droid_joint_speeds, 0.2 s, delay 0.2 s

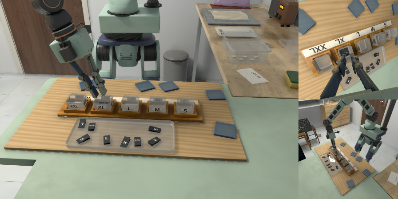R joints 0 43 -21 98 44 55 -40, 534 -41 95, 3 35 -94, 12 93 35, 19. Torso joints 395. Base. Camera 1174 122 492, -83 0 -56, 0 100 0

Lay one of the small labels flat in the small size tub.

[-0.30, 0.50, -0.37, -0.89, -0.17, 0.26, 1.52, 0.86, 0.000, 0.000, 0.000, 0.00]
